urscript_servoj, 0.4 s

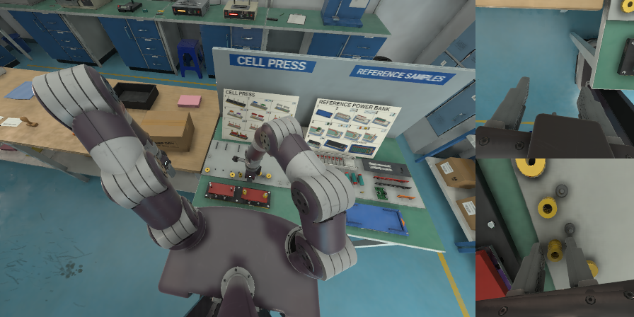R joints -31 39 39 85 0 17 126, 385 6 852, 0 0 -100, 100 -7 0, 30. L joints 43 24 8 129 0 18 -52, 281 393 992, 1 0 -100, -16 -99 -1, 67. Torso joints 779. Base. Camera 10 13 1640, 52 9 -85, 16 -99 0
servoj([-0.5410, 0.6842, 0.6788, 1.4778, -0.0087, 0.2953, 2.1915]) # right
rq_move(174) # right
servoj([0.7459, 0.4220, 0.1454, 2.2565, 0.0020, 0.3087, -0.9112]) # left
rq_move(75) # left
set_torso([0.779])
set_base([0.000, 0.000, 0.0000])

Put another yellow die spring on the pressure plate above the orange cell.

servoj([-0.5409, 0.6814, 0.6807, 1.4806, -0.0136, 0.2908, 2.1960]) # right
rq_move(215) # right
set_base([0.000, 0.000, 0.0004])
